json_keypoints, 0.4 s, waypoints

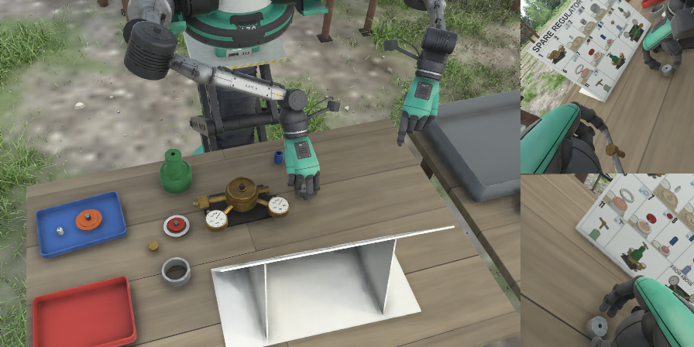R 528 36 34, 0 0 -100, 100 1 0, 33, tips 15 22 125, 24 70 126, 7 71 126, -10 40 66, -22 39 60. L 505 288 142, -1 0 -100, -82 58 1, 43, tips 15 -8 125, 15 -85 125, 6 -45 63, -10 -43 56, -22 -42 51. Base. Camera 1217 -322 982, -61 21 -76, 29 96 4
{"right": {"points": [527.7, 36.3, 153.8, 500.9, 36.1, 33.8, 554.4, 36.4, 33.8], "thumb": [14.6, 22.2, 124.7], "index": [23.7, 70.5, 125.8], "middle": [6.7, 70.8, 125.7], "ring": [-10.0, 40.0, 65.7], "little": [-21.6, 39.1, 59.6]}, "left": {"points": [505.7, 288.6, 261.5, 479.0, 306.5, 141.8, 530.2, 270.5, 141.3], "thumb": [15.3, -7.6, 124.7], "index": [14.9, -85.5, 125.3], "middle": [6.1, -44.8, 62.9], "ring": [-10.4, -43.4, 55.7], "little": [-21.9, -41.6, 51.1]}, "base": [0.0, 0.0, 0.000]}

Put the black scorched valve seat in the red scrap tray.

{"right": {"points": [527.2, 1.1, 236.0, 505.4, 1.0, 116.0, 548.9, 1.2, 115.9], "thumb": [15.4, 29.0, 123.8], "index": [23.6, 64.8, 124.9], "middle": [6.3, 65.5, 124.7], "ring": [-10.1, 40.1, 65.3], "little": [-21.0, 39.1, 59.0]}, "left": {"points": [505.4, 288.4, 262.0, 484.9, 302.0, 142.2, 523.8, 274.7, 141.8], "thumb": [16.0, -20.6, 124.4], "index": [16.4, -73.0, 125.4], "middle": [6.1, -44.9, 62.8], "ring": [-10.6, -43.7, 55.4], "little": [-21.2, -40.9, 51.3]}, "base": [0.1, 0.0, 0.000]}
